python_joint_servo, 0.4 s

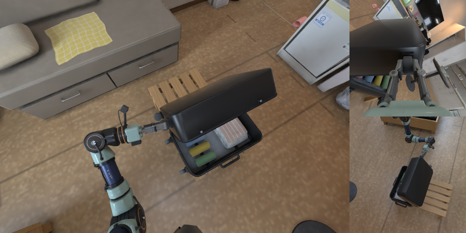R joints -72 -3 117 -86 -99 10, 306 196 699, 90 -42 -12, -14 -53 83, 22. Torso joints 34. Base. Camera 237 42 1210, 24 27 -93, 75 -66 0
arm.servo_j([-1.250, -0.059, 2.040, -1.505, -1.722, 0.176])
arm.gripper.move(0.022)
torso.move(0.034)
base.move(0.000, 0.000, 0.000)

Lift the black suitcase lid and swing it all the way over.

arm.servo_j([-1.271, 0.050, 1.869, -1.554, -1.565, -0.036])
arm.gripper.move(0.000)
